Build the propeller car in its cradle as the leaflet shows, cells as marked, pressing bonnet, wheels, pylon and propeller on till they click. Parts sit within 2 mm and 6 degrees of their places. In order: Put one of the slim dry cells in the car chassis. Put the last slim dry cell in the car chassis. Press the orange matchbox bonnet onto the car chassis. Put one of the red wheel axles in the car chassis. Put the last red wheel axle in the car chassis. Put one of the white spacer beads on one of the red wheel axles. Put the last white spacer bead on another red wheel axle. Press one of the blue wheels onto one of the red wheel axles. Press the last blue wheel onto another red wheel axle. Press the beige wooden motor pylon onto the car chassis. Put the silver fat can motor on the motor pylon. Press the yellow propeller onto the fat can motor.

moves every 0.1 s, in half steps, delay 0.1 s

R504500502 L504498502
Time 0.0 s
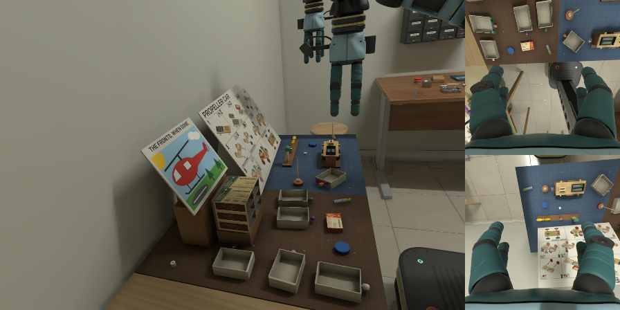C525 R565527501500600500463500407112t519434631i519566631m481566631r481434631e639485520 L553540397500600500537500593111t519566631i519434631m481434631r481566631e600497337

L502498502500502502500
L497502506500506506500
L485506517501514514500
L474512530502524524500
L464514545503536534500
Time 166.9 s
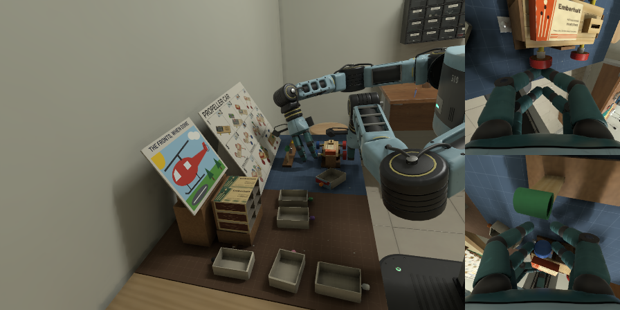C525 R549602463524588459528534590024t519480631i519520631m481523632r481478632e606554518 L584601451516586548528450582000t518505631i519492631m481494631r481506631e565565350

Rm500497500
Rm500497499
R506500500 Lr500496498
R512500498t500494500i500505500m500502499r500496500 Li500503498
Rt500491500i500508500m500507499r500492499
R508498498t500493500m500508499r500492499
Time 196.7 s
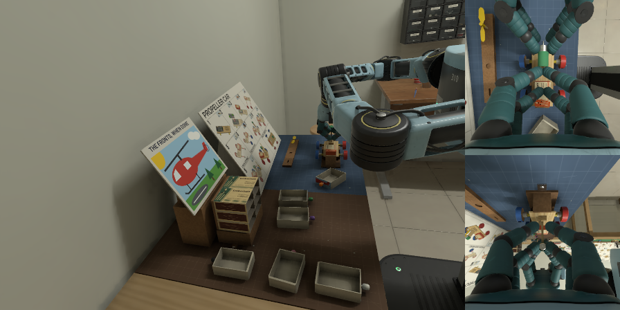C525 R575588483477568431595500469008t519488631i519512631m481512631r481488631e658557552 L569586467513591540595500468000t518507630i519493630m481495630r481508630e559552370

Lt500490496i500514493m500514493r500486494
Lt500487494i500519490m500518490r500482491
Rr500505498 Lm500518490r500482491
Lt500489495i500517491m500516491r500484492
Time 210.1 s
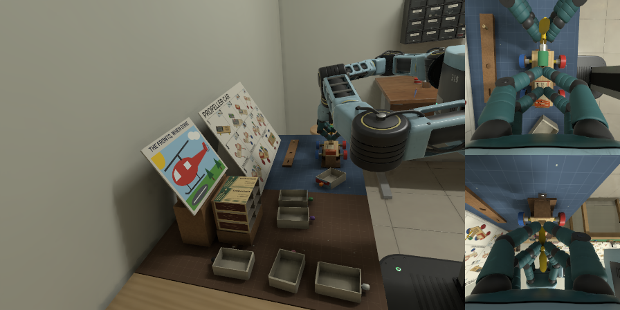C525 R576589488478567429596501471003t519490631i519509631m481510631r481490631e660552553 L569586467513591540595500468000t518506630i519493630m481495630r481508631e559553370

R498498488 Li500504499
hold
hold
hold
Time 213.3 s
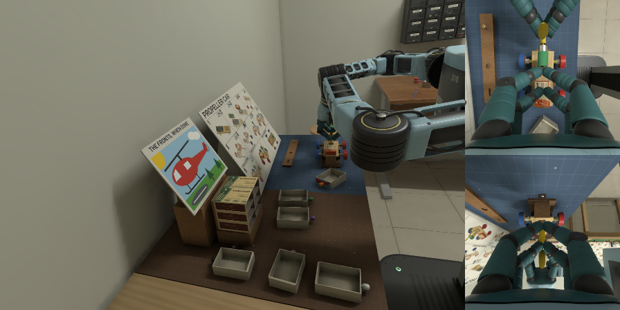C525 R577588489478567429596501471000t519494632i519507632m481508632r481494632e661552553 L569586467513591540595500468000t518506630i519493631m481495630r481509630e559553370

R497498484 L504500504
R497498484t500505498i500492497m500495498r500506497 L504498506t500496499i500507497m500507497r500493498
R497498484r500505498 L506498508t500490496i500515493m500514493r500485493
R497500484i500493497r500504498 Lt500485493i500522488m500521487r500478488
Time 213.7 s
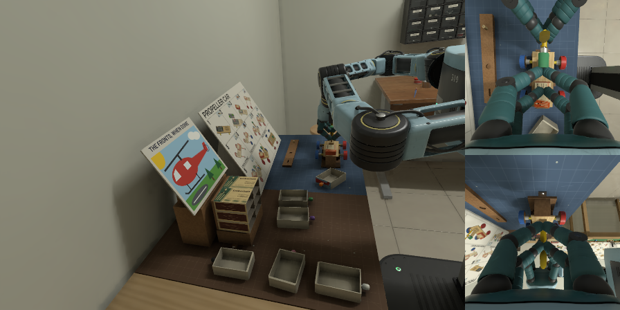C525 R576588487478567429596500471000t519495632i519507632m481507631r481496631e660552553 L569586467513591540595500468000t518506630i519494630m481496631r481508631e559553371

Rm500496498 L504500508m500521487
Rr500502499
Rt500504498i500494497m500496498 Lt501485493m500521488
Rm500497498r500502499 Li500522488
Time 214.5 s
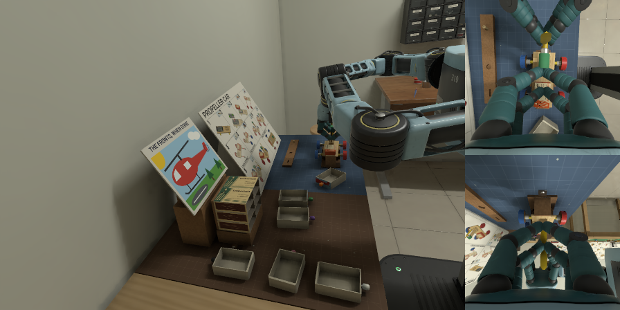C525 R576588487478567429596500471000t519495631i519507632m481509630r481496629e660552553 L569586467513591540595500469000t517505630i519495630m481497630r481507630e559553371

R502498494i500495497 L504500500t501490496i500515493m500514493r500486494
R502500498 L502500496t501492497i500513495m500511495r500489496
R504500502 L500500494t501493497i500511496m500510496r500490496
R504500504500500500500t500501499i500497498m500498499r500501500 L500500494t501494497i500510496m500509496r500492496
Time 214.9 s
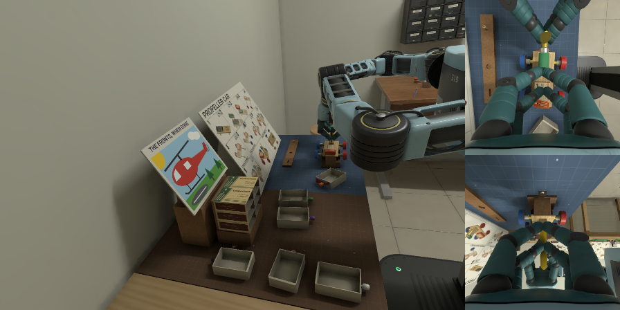C525 R576588487478567429596500471000t519494631i519507631m481508630r481496629e660552553 L569586467513591540595500468000t518505631i519494631m481496631r481508631e559553370

R504498506t500496500i500502500m500504501r500495501 Li500509496m500508496
Rt500490500i500509500m500509501r500488501 Lt500495498i500508496m500507497r500493497
Rt500489500i500510500m500510501r500487501 Lt500496499i500507497m500505498r500495498
R500502494498498500500m500507501r500491501
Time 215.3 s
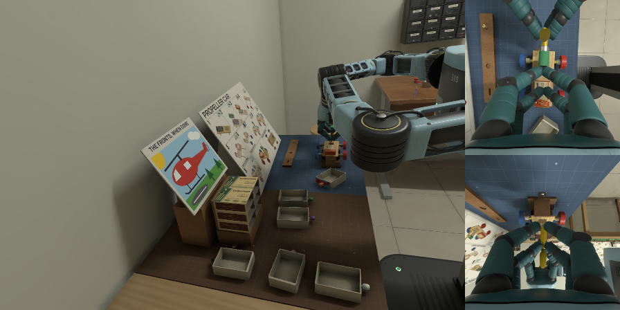C525 R576588488478567429596500471008t519488631i519512631m481513631r481489630e661552553 L569586467513591540595500468000t518505631i519494631m481496631r481508631e559553370

R493506482496494502500t500497500i500503500m500503500
R491506478494494502500t500503500i500497500m500497500r500503500 Lt500495498m500506497r500494498
R493504482t500503500i500497500r500503500
Rt500503500i500497500r500504500
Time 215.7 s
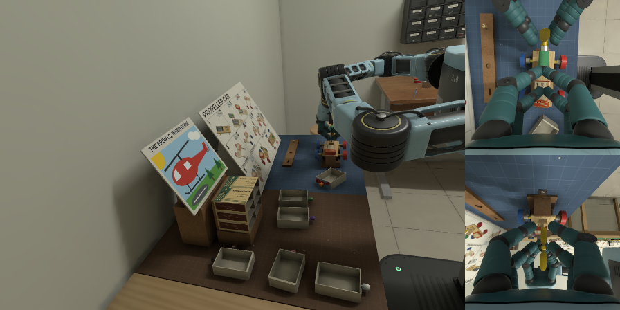C525 R575589486480565427596500474014t519484631i519515631m481516631r481484631e659553552 L569586467513591540595500468000t518506632i519494632m481496631r481508631e559553370

Rt500503500i500497500m500496500r500504500 Li500507497m500505498r500495498
Rt500503500i500496500m500496500r500504500
Rt500499500i500501500m500500499r500500499 Lt500496498i500506497
Rt500503499i500496498m500495498r500505498 Lm500504498
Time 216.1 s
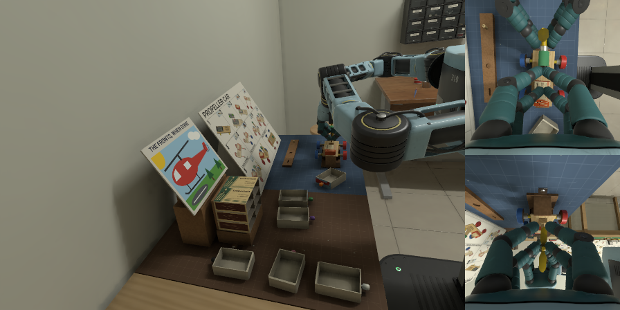C525 R575589485480564426597500474007t519488631i519511631m481512631r481489631e658553552 L569586467513591540595500468000t518506632i519494632m481496631r481508631e559553370

Ri500496498 Lt500497498
Li500506497
hold
Ri500499500
Li500505498
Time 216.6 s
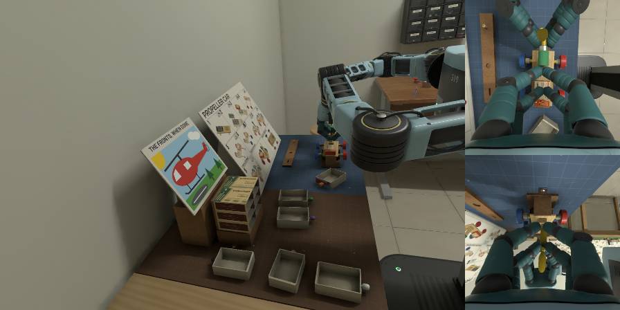C525 R575589485480565426597500474001t519490630i519508629m481510630r481491630e658553552 L569586467513591540595500468000t518506631i519493631m481496631r481508631e559553370

Lt500497499r500496498
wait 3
Lt500498499i500504498r500496498
hold
hold
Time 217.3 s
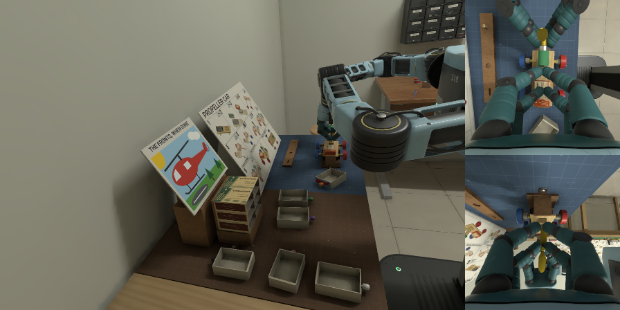C525 R575589485480565426597500474001t519490630i519508629m481510630r481491630e658553552 L569586467513591540595500468000t518506631i519493631m481496631r481509631e559553370

hold
hold
Li500504498
Lm500503498
Lr500496498
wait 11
Lt500499498
Lr500497498
Li500503498
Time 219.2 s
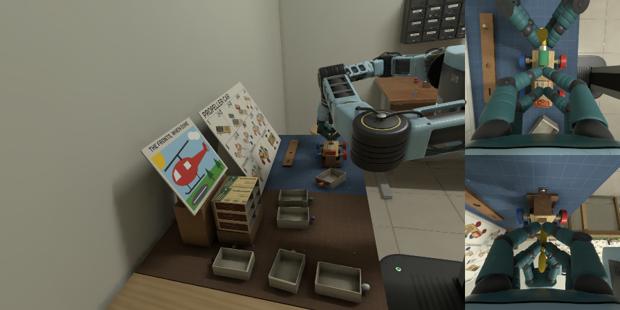C525 R575589485480565426597500474001t519490630i519508629m481510630r481491630e658553552 L569586467513591540595500468000t518507630i519493631m481495631r481508630e559553370

hold
Lr500497499
hold
hold
Li500503499
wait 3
Lt500498500
Lr500496499
hold
hold
R502498500
R504498504
R504498506
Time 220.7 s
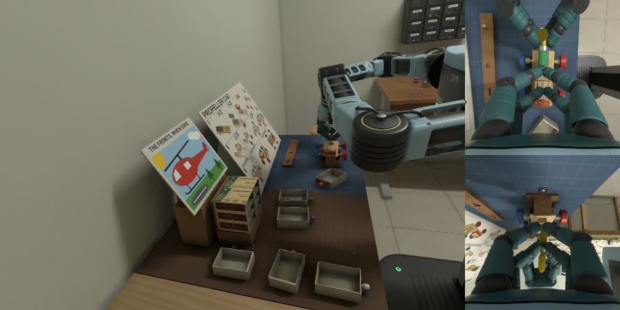C525 R575589485480565426597500474001t519490630i519508629m481510630r481491630e658553552 L569586467513591540595500468000t518507630i519493630m481496631r481509631e559553370

hold
hold
Lt500498499
hold
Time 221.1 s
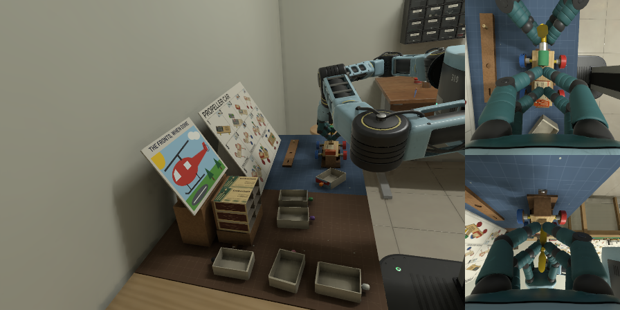C525 R576589486480564426597500474001t519490630i519508629m481510630r481491630e659553552 L569586467513591540595500468000t518507630i519493630m481496631r481509631e559553370

Li500504498
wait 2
R500500492
R498500488
R498498488t500498501i500503501m500500499r500499500
R500498492t500494501i500507502m500505501r500495501
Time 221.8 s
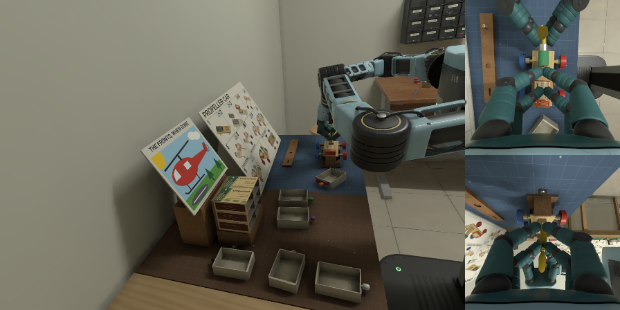C525 R575589486480564426597500474001t519490630i519508629m481510630r481491630e658553552 L569586467513591540595500468000t518507630i519494630m481496631r481509631e559553370

Rt500492501i500510502m500507501r500492501
Rm500507501r500493501
hold
Rm500502500
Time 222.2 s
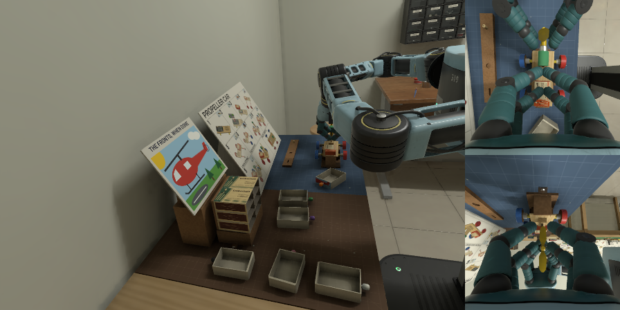C525 R575589485480565426597501474017t519483631i519516631m481516631r481484631e658553552 L569586467513591540595500468000t518507630i519494630m481496631r481509631e559553370

hold
hold
R504486510 L497494484
R509472524 L493488470
R515446536 L490478450
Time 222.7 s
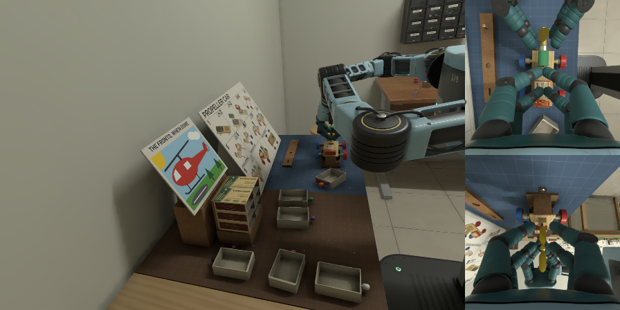C525 R575589485480564426597500474019t519482631i519518631m481518631r481482631e658553552 L569586466513591540595500468000t518507630i519494630m481496631r481509631e559553370

R519424541t500494500i500506500m500506500r500494500 L490466436i500503499r500497499
R525408541t500492500i500508500m500508500r500492500 L494456424t500504500i500497500m500496499r500502499
R529402541 L495450420t500515501i500486501m500485501r500512500
R542422553 L495446418t500521501i500479501m500478501r500518501
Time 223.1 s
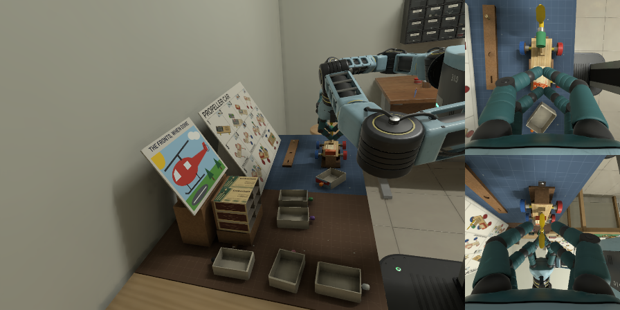C525 R578578492479565427596501473029t519477631i519522631m481522631r481478631e663550553 L567581457513591540595501469000t518507630i519493630m481495630r481509631e560552361

R550450566m500501500 L497446422r500516501
R552484570 L498452432t500508500r500509500
R548506562 L500462444t500502500i500496500
R535520545 L499472458t500499500i500499500m500499500r500501500
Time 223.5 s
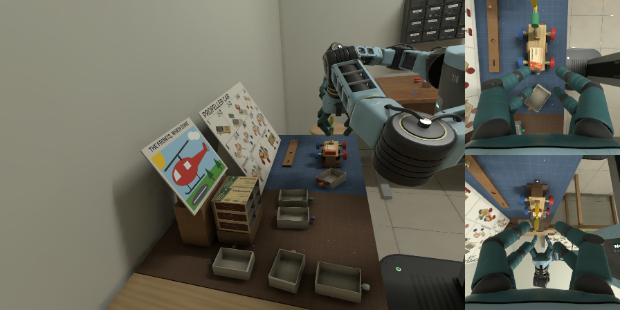C525 R585568502479565427596501473035t519474631i519526631m481526631r481474631e671548553 L567573444513591541595501469037t518527631i519474631m481475631r481526631e563549350

R525522529 L499480470i500501500
L499488482
Lr500499500
hold
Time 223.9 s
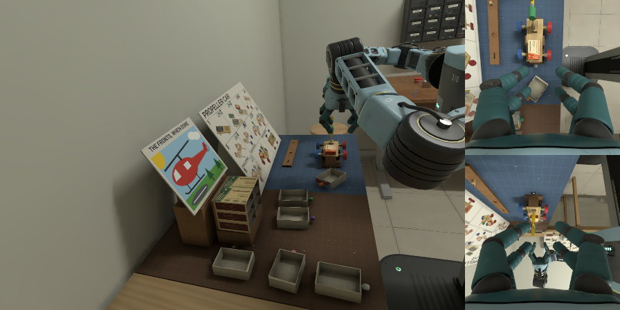C525 R590571509479564426596501474035t519474631i519526631m481526631r481474631e677547552 L566569439513591540595500469037t518527631i519473631m481473631r481527631e564548346

Lt500499500i500501500m500501500
hold
hold
hold
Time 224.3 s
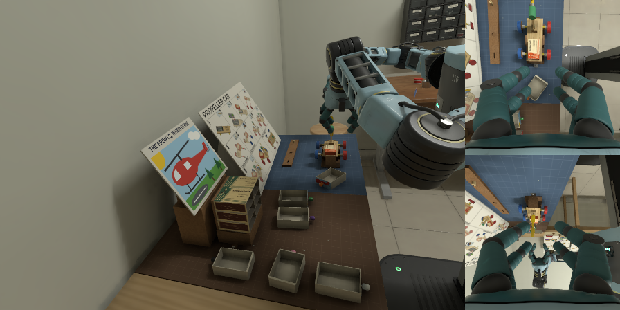C525 R590572509480564426597500474035t519474631i519526631m481526631r481474631e677547552 L566569439513591540595500468036t518526631i519474631m481474631r481526631e564548346

hold
hold
hold
hold
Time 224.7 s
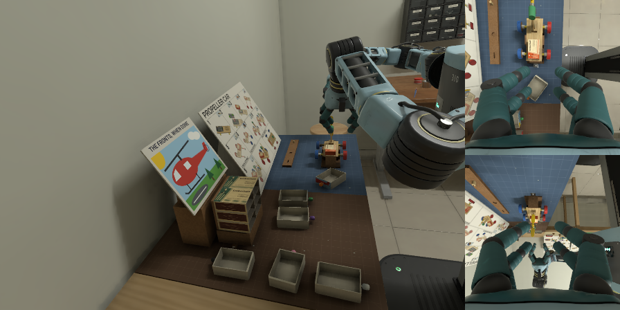C525 R590572509480565426597500474035t519474631i519526631m481526631r481474631e677547552 L566569439513591540595500468035t518526631i519474631m481474631r481526631e564548346

done
